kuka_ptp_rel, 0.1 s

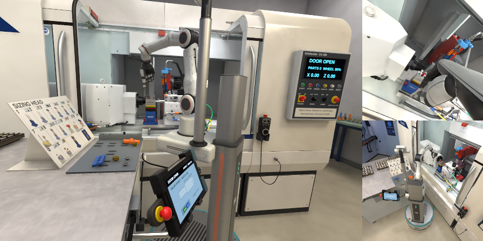R joints 13 2 96 -47 67 35, 606 -200 1252, 1 1 -100, 56 -83 0, 0, tips 22 52 177, 23 82 178, 9 64 89, -14 61 79, -31 59 72. Torso joints 582. Base. Camera -393 911 1273, 49 -85 -20, -86 -51 4

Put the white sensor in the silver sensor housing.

PTP_REL {A1 2.23, A2 2.79, A3 -4.46, A4 -0.02, A5 1.61, A6 -1.52}
